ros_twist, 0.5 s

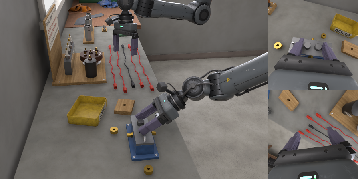R 459 -46 1030, 2 15 -99, 80 -60 -7, 94. L 379 353 928, 80 13 -58, 16 -99 0, 65. Base. Camera 385 1055 1465, 3 -87 -50, -100 -3 0

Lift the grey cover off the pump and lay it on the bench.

right_twist: {linear: {x: 0.000, y: 0.000, z: 0.000}, angular: {x: 0.00, y: 0.00, z: 0.00}}
right_gripper: {position: 0.094}
left_twist: {linear: {x: 0.000, y: 0.000, z: 0.028}, angular: {x: 0.00, y: 0.00, z: 0.00}}
left_gripper: {position: 0.050}
cmd_vel: {linear: {x: 0.000, y: 0.000}, angular: {z: 0.000}}
